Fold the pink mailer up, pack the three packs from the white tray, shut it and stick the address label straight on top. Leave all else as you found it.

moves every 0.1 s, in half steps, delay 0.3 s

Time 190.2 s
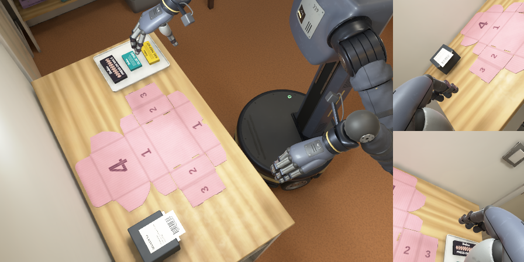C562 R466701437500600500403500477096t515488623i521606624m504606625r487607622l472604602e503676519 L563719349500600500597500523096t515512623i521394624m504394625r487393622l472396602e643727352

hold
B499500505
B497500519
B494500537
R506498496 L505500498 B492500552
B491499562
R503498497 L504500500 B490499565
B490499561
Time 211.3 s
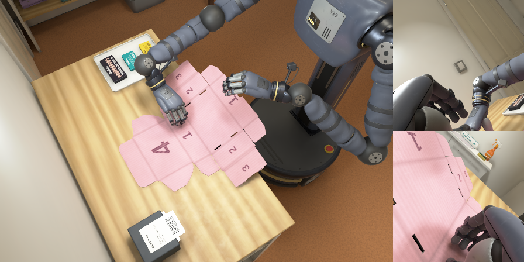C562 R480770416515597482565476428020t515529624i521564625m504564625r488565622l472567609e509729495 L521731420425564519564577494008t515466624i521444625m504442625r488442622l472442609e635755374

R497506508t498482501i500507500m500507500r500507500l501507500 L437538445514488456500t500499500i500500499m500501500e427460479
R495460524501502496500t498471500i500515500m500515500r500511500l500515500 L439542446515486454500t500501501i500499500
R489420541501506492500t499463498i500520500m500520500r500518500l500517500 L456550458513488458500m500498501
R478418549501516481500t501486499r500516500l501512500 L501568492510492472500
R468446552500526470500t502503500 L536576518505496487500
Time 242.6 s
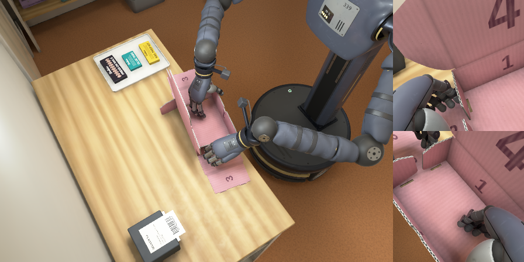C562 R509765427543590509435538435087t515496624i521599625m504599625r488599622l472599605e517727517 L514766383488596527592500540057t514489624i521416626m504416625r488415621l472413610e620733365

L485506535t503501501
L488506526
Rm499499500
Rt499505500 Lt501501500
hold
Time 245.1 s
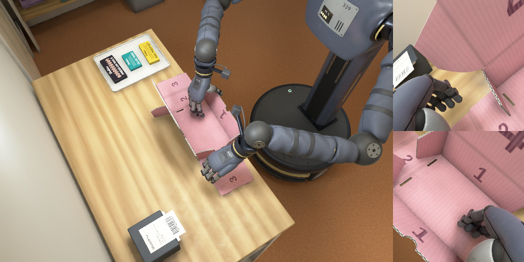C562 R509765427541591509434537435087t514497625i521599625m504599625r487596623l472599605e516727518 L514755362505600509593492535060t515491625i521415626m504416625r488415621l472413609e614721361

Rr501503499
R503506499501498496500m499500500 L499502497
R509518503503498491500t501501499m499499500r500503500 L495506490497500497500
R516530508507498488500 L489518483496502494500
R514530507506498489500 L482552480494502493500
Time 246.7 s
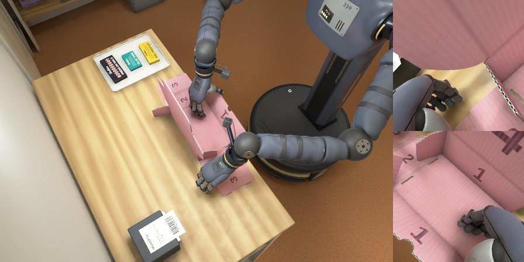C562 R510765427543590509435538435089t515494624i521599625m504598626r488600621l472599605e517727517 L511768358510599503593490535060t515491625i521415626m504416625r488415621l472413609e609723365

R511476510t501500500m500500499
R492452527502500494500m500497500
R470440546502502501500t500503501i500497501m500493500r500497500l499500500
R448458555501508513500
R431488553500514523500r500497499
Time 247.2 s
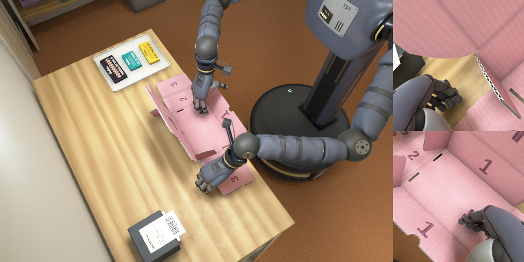C562 R512761430547588512437543435096t515488623i521605624m504608625r487609622l473601604e516727518 L510768357510599504593490535060t515491625i521415626m504416625r488415621l472413609e609723365

R424504551500516530500r500496499
R423512548500516534500e500488553 L501502498
R423516548500516534500 L506500496500494500500
R422516544499516532500t500503500i500498500m500499500r500497500l499500500 L509500493500490500500
R420524521500514523500t500511502i500495501m500497500l499500500 L510500491500488500500
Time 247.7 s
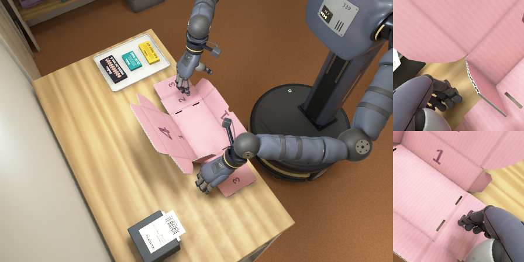C562 R495755444531595508423529443095t515491624i521602625m504602625r487603622l472599605e514721530 L510768357510599503593490535060t515491625i521415626m504416625r488415621l472413609e609723365

R420532496501508515500t500503500i500498500m500499500l500501500 L512500492500488500500
R433548479t500513502i500494501m500495501 L512502490500488500500
R453554478499500504500t500497499i500501499m500499500 L510502489500488500500
R477536487 L507500494
R493512495
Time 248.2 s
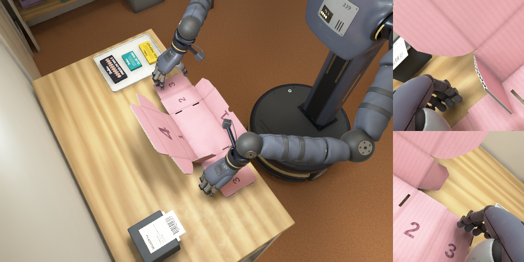C562 R472762449510599505413511452086t515498625i521598626m504600625r487600621l472598606e514721536 L513768356509599504589490544060t515491625i521415626m504416625r488415621l472413609e610724364

Ri500501500
hold
Rt500499500
hold
R502500501 L499500502
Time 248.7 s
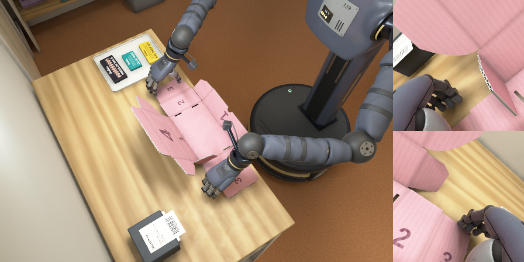C562 R468768447509599505413510452088t515496624i521599625m504599625r487600621l472599605e515723532 L514768354509599505587490547060t515491625i521415626m504416625r488415621l472413609e612724364

R504498500 L501498503
hold
hold
R499498497 L502502501
R489494479500492500500 L510508497500496500500
R482492461500484500500 L517512494500490500500
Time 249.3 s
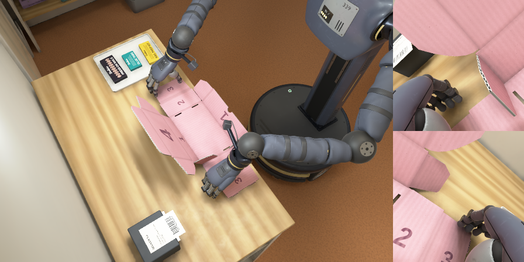C562 R468768447509599505413510452089t515495624i521599625m504599625r487600621l472599605e515723532 L514768355509599505588490547060t515491625i521415626m504416625r488415621l472413609e612724364

R488500470500488500500 L522514491500488500500
R498512489 L524514492500490500500
R511510506 L525508503
R520504514500500500500 L523504513501498498500i500501500
R529500519 L528504517501500498500
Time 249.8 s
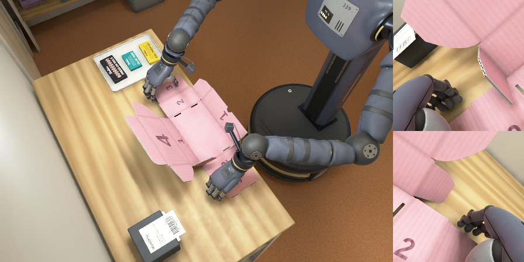C562 R466767441509599506417511446089t515495624i521599625m504599625r487600621l472599605e514722526 L518771353509599505584490553060t515491625i521415626m504416625r488415621l472413609e614726363

R534500523500502500500e502500535 L530504517501502498500
R538500525 L533504521501502498500i500502500
R538500525500502500500 L532504523501504498500i500503500e529500490
R538500525 L533504521
R535500521501502498500 L529504519
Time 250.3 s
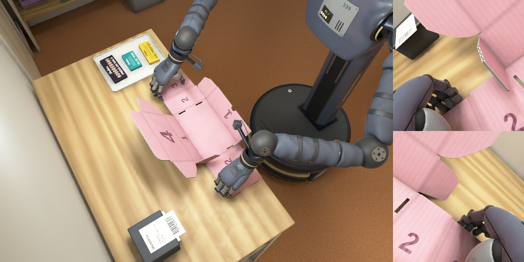C562 R473768446509599505416510446089t515495624i521599625m504599625r487600621l472599605e515723532 L525771357508600505584490554061t515491625i521414626m504416625r488415621l472413609e621728361

R523500513 L519504511501502498500
R507500505500502500500
Li499502499
hold
hold
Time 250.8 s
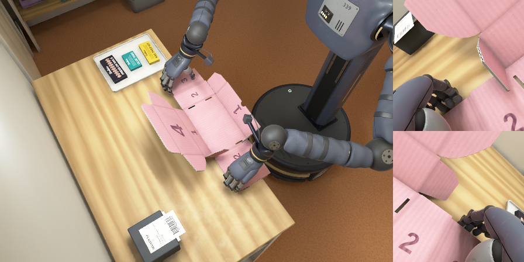C562 R481768451509599505415510448089t515495624i521599625m504599625r487600621l472599605e516724540 L531771361508600505585491552060t515491625i521415625m504416625r488415621l472413609e628728359

Li500501500
R496498494 L502476501500504500500t500492500i501506501m500508501r500509500l500508500
R487494489 L502428501499510504500t500490500m500510501r500510500l500510500
R485486488 L505392508497520509500t500496500m500505500r500505500
R489478494 L514388525495532513500t500497500i500504500m500504500r500504500
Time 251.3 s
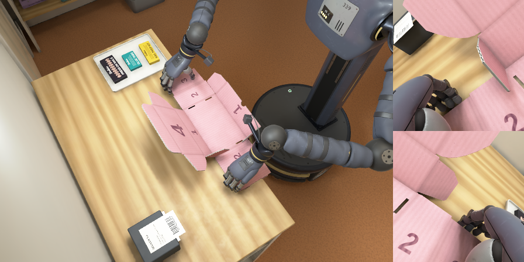C562 R481768451509599505415510448089t515495624i521599625m504599625r487600621l472599605e517724540 L531771361509599505585490552059t515491625i520417625m504416625r488415621l472413609e628728359

R495474496 L509414544498542512500t500497499m500502499r500502500
R496472499 L488452566502546507500t501482497i499509499m500506499
R496478499 L470480581505548504500t500497500i500502500m500501500e468494505
L461492588506550502500t501485497i500508498m500504499
L461494588506550502500t500507501i500496500m500498500
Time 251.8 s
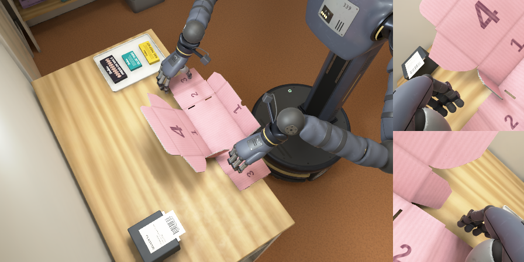C562 R478763448509599505415510448089t515495624i521599625m504599625r487600621l472599605e515723537 L533746368500600501596500527041t515482624i521425625m504425625r488425621l472423609e631721354

R502500501 L462494591506550502500
L467514577506542502500
L476552559504532501500
L484586537504520501500
L494606515
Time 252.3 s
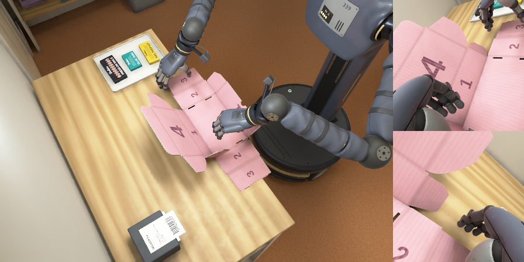C562 R478761448509599505415510448089t515495624i521599625m504599625r487600621l472599605e515722536 L522744392500600506598501480036t515478624i521426625m504426625r488425621l472423609e619721358

L501596503
L503562499t500501500
L501534498
L500526500
L500524500
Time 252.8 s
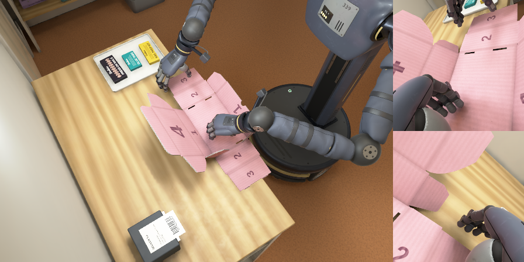C562 R477761448509599505415510448089t515495624i521599625m504599625r487600621l472599605e515722536 L520767399500600508595502468039t515480624i521425625m504426625r488425621l472423609e618730364

L502530501m500499501
L502532501
Lt500500501
Lt501495500i500502500m500501500
Lt501486498i500507499m500503499
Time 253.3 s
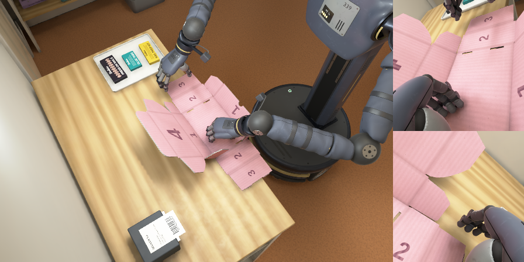C562 R478761449509599505415510448089t515495624i521599625m504599625r487600621l472599605e515722536 L519771399499600507595503469040t515481623i521426625m504426625r488425621l472423609e618732366

L504532500t502478496i500511498m500505499
Lt502479496
Lt502483498i500503500
R491506497 Lt501493500i500497501m500500501
Lt500503502i500495502m500497502
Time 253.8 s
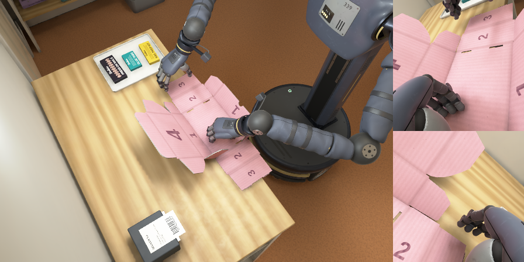C562 R478761449509599505415510448089t515495624i521599625m504599625r487600621l472599605e515722536 L520771398500600507595502469031t515478623i521434624m504429624r488425621l472423609e618732366

Lt499506502i500494501m500496502
Lt499508502i500494501
R494502498 Lt499509502m500495502
Rt500502500i500499500m500499500r500499500l500502499 Lt499510502i500495501
R486498497490502492500t500510500i500491500m500490500r500490500l500495502 Lt499510503i500495501
R472488494474504478500t500513500i500488500m500487500r500487500l500493503 Lt499510503
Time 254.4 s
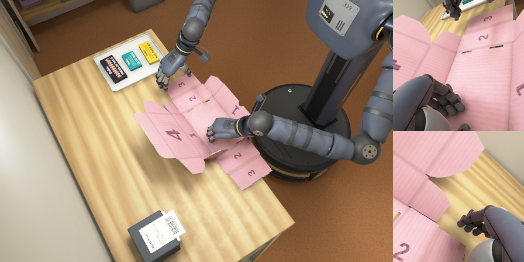C562 R478761448509599505415510448089t515495624i521599625m504599625r487600621l472599605e515722536 L519771399499600507595503469020t516467622i521433624m504432623r488425621l472423609e618733366

R461480496464506470500t500511500i500488500m500488500r500488500l500493503
R459478496461508468500t500507500i500497500m500498500l500492503 Lt499511503m500495502
R459480496460510470500t501522498i500489500m500494500l500493502
R460482494460510470500t500509500i500495500m500498500
R460486492460508470500t501519497i500488499m500492499 Li500498500
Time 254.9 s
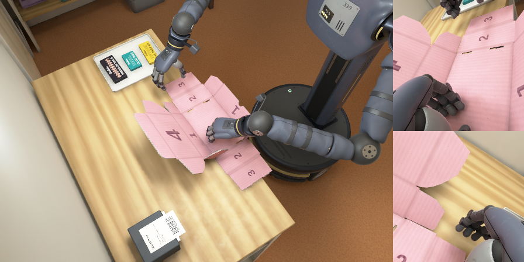C562 R473758447522597489415513448066t515507624i521587625m504587625r487588621l472594607e515722538 L519771399499600508595504469023t516469622i521430625m504431624r488425621l472423609e618733366

R464492489461508468500t499489501i500504500m500501500
R468500482462508469500
R473508475462508469500
R477516470461508468500t500494500i500503500
R477518470460510470500
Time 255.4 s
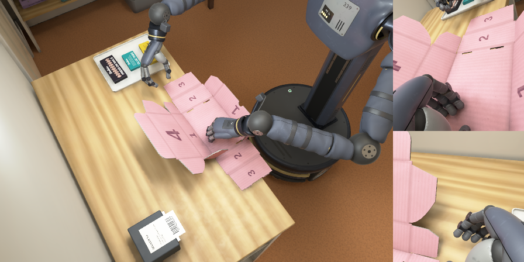C562 R464752444546575453416519449040t516524623i521577625m504581625r487585621l472587609e517725537 L519771399499600507595504469025t516469622i521428625m504430624r488425621l472423609e618733366

R475518469462510471500
R477518470462508469500
R495518449469506476500
R524520419482504485500
R548518400492502493500e522522459
